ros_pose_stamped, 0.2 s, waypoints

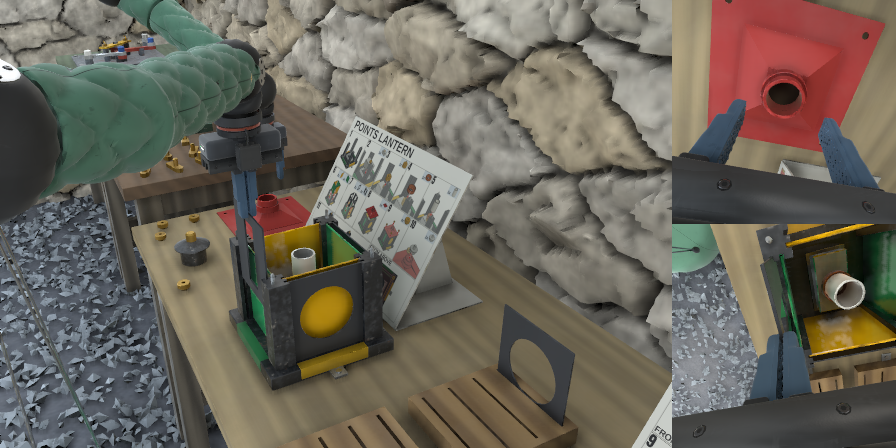R 521 -363 266, 0 0 -100, 100 -2 0, 2. L 726 122 113, 0 0 -100, 100 -1 0, 68. Camera 250 -1220 660, 40 81 -43, 89 -46 -4
right_pose: {position: {x: 0.5208, y: -0.3632, z: 0.2656}, orientation: {x: -0.714, y: -0.700, z: 0.000, w: 0.003}}
right_gripper: {position: 0.0020}
left_pose: {position: {x: 0.7262, y: 0.1217, z: 0.1131}, orientation: {x: 0.711, y: 0.704, z: 0.002, w: 0.000}}
left_gripper: {position: 0.0676}

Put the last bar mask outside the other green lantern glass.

right_pose: {position: {x: 0.5205, y: -0.3636, z: 0.2226}, orientation: {x: -0.714, y: -0.700, z: 0.000, w: 0.002}}
right_gripper: {position: 0.0000}
left_pose: {position: {x: 0.7261, y: 0.1218, z: 0.1131}, orientation: {x: 0.710, y: 0.704, z: 0.002, w: 0.000}}
